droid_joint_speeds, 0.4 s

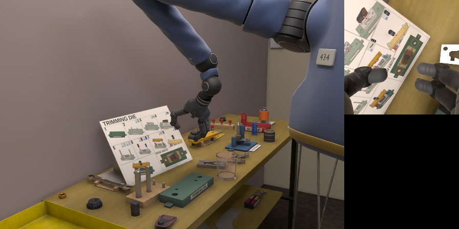R joints 116 31 120 145 46 -55 -32, 244 -711 167, 19 -55 -81, -70 50 -51, 46, tips 0 -35 159, 15 34 160, -15 34 160. Torso joints 874. Base. Camera 872 623 573, -39 -90 -22, -92 40 -3

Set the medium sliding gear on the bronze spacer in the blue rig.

[0.46, 0.18, 0.12, 0.00, -0.60, 0.01, 0.06, 0.70, 0.000, 0.000, 0.000, 0.000, 0.000, 0.000, 0.000, 0.000, 0.000, 0.000, 0.000, 0.000, 0.000]
